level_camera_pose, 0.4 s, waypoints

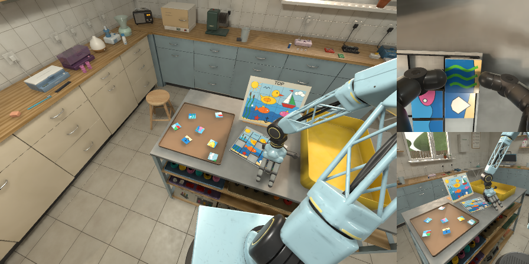R 405 813 410, 17 97 -18, -60 -4 -80, 41, tips 0 -33 158, 30 114 166, 0 31 160, -30 116 164. Base. Camera 844, 0 78 63, 100 0 0
R601703352517597482440496420041t500500500i500500500m500500500r500500500 B500500500

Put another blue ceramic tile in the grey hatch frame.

R601705353516597483440496420026t500502499i500506495m500497499 B500500501
